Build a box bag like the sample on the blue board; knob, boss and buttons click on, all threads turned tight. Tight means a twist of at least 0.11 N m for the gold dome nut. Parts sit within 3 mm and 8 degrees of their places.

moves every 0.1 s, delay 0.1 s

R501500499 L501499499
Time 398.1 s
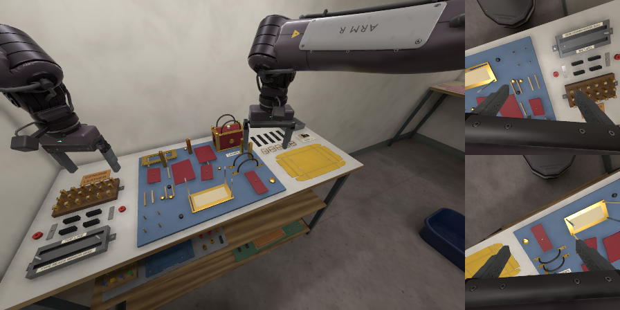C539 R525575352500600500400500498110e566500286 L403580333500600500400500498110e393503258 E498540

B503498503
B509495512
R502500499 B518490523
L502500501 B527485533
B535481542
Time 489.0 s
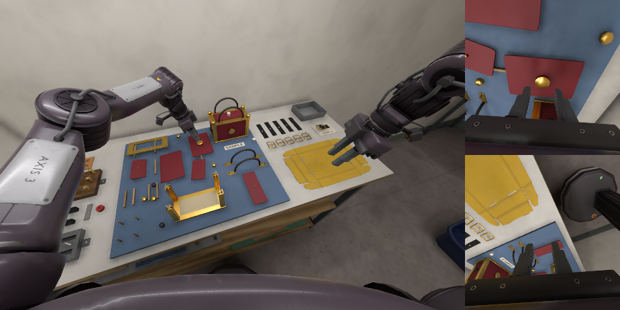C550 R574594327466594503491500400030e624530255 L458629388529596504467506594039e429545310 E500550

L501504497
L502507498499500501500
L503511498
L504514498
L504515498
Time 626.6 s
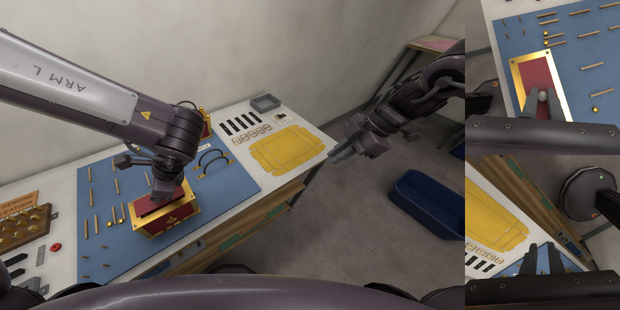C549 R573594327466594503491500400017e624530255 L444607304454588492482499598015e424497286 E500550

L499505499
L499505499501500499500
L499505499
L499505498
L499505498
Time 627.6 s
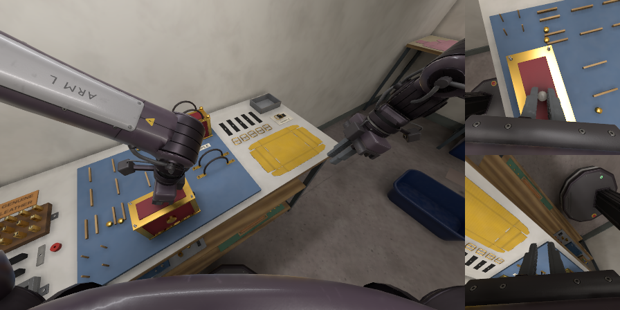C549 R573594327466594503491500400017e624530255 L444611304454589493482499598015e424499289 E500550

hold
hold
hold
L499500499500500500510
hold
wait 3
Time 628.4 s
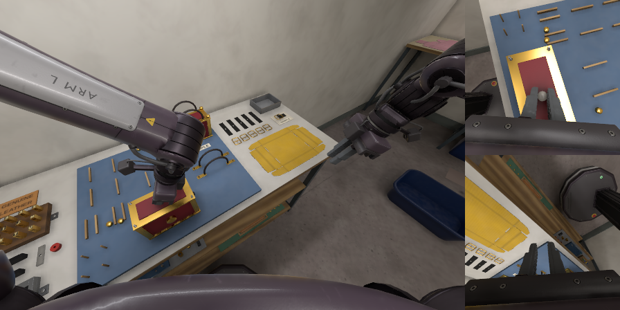C549 R573594327466594503491500400017e624530255 L444611303454588492482499598017e425499289 E500550

hold
hold
L499499499
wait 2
L501495500
L505489501500500500503
L511484504501499499500
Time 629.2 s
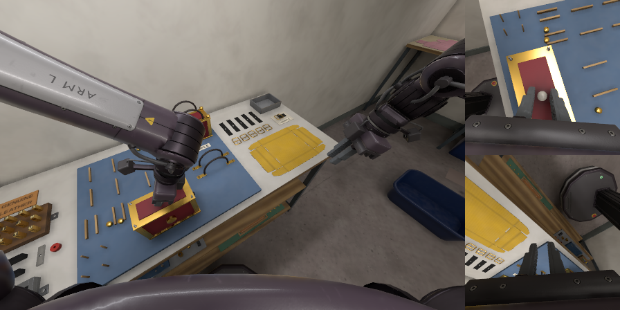C549 R573594327466594503491500400017e624530255 L445610304454588492482499598025e425498288 E500550

L516483510501498498500
L522490523502495496500
L527499535503493494500
L529505541503492493500e518511515
L530506543503491492500e519513516
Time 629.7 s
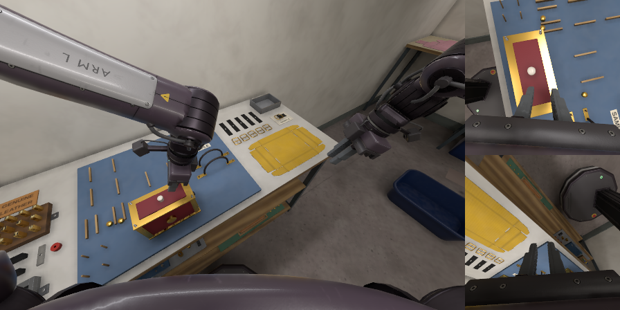C549 R573594327466594503491500400017e624530256 L457605317461592492473497596028e431499291 E500550

L531506544504490492500e519515516
L530506543504490492500e520518517
L530506543503491491500e521520516
L530507542502491491500
L527510539502492493500
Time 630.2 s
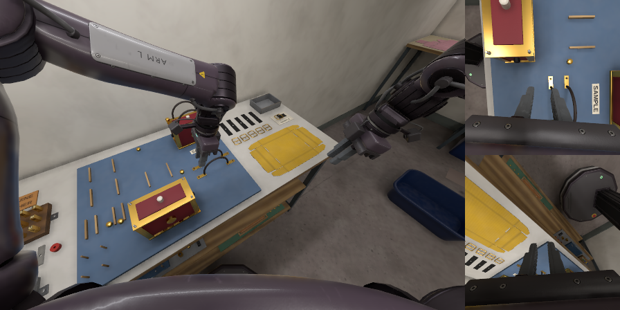C549 R573594327466594503491500400017e624530255 L473608339476597491457498590028e440506297 E500550

L522514532502493494500
L512518517502496496500
L503519504e502520510
L499512499e500514507
hold
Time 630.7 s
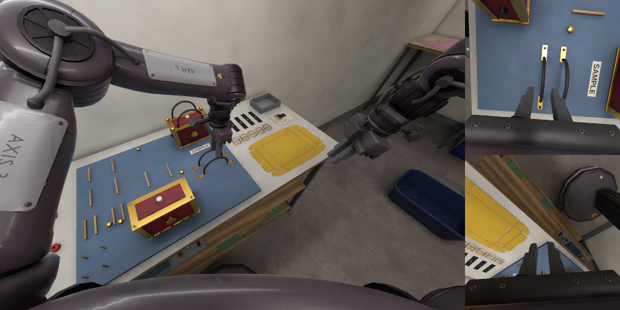C550 R573594327466594503491500400017e624530255 L483616352485598491448500586028e447518304 E500550

hold
hold
L499502498
L498505498
L497510498
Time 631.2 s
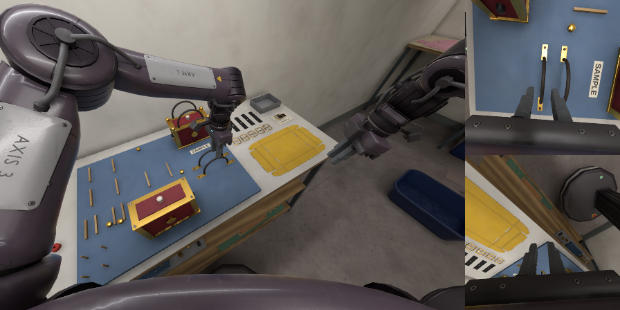C550 R573594327466594503491500400017e624530255 L483618352485599491448500586028e446520305 E500550

L496514498500499500500
L496516497
L497515497
L498511497
L498506498
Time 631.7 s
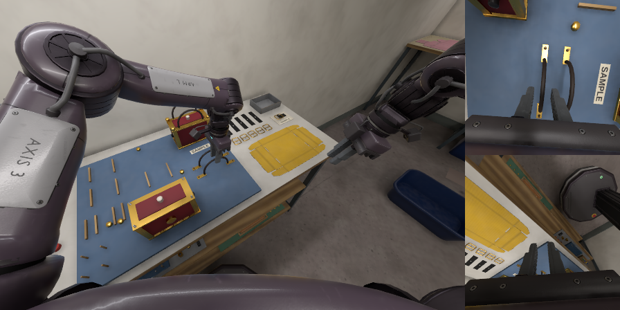C550 R573594327466594503491500400017e624530255 L482626352485599491448500585028e446524306 E500550

L498502499
hold
L499500498500500500472
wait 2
L499499499
hold
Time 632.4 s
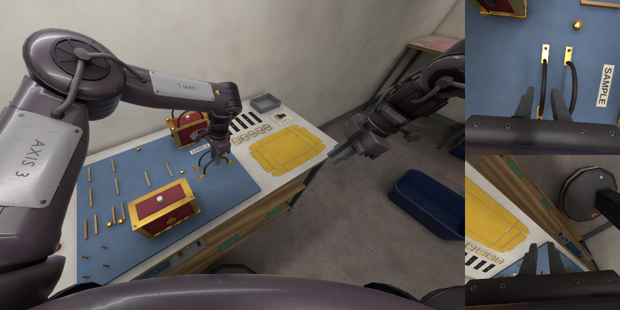C550 R573594327466594503491500400017e624530255 L481627352485598491448500585017e446525307 E500550

hold
hold
hold
L499495499
L499489499
L499479498
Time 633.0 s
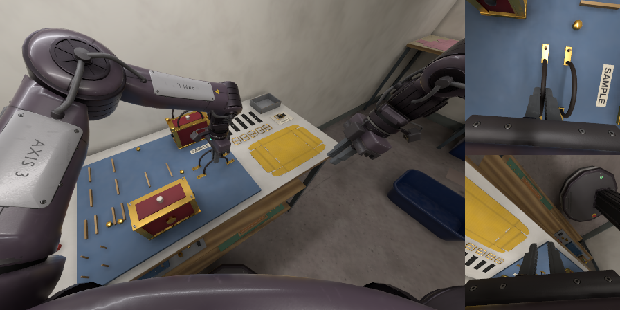C550 R573594327466594503491500400017e624530255 L481626352485598491448500585007e445524306 E500550

L498470498
L497463497
L495459494
L488461487
L480467480
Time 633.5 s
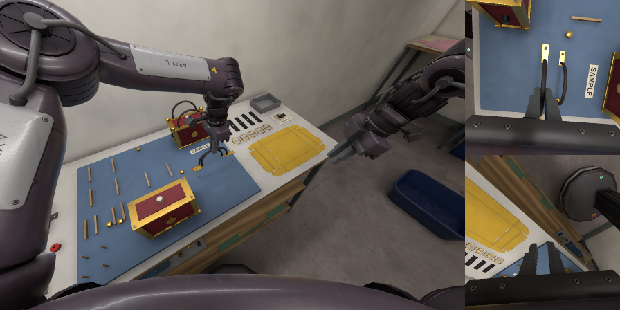C550 R573594327466594503491500400017e624530255 L480608350485599492448499585007e440512301 E500550

L471474472
L464479465e463476477
L460483460e461476472
L459484458e458484471
L459485458e457491470
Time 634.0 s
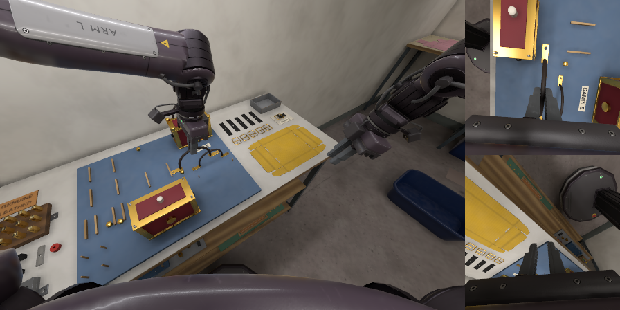C550 R573594327466594503491500400017e624530255 L462595333485599492448499585007e417501287 E500550

L459486459e459495468
L462488462e462498468
L466492466e468502471
L476501477
L488508488
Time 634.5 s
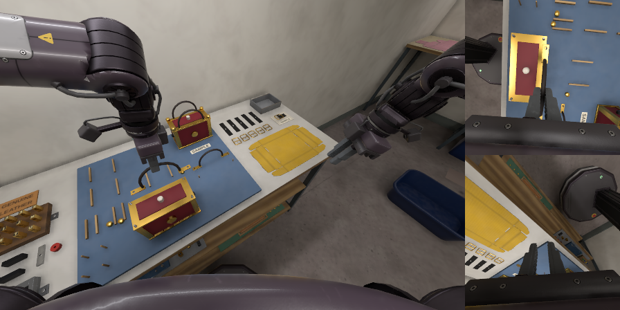C549 R573594327466594503491500400017e624530255 L444589314486599492448500585007e399500273 E500550

L495510496
L499508499
L500504499
hold
L499499498
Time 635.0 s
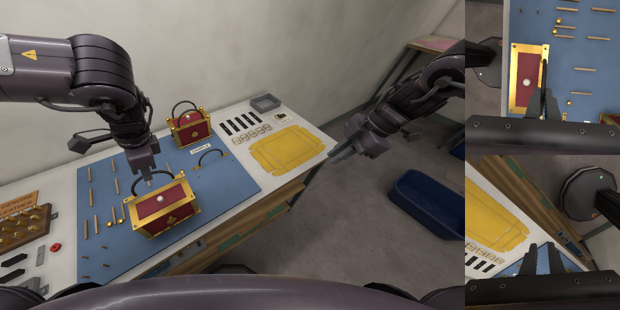C550 R573594327466594503491500400017e624530255 L441593311485598491448500585007e396502271 E500550

hold
hold
L499501500
L499502499
L499503499
